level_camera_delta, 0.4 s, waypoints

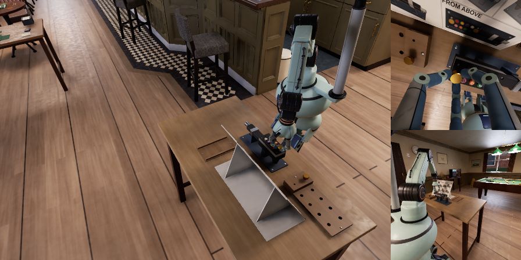R 324 866 806, -1 100 -1, -24 1 97, 20, tips 0 -17 146, 16 9 146, -15 9 145. Base. Camera 1003, -5 67 74, 100 8 0

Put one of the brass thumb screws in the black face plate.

R501502500500512500498t500499500i501500500m499500500 B500500500
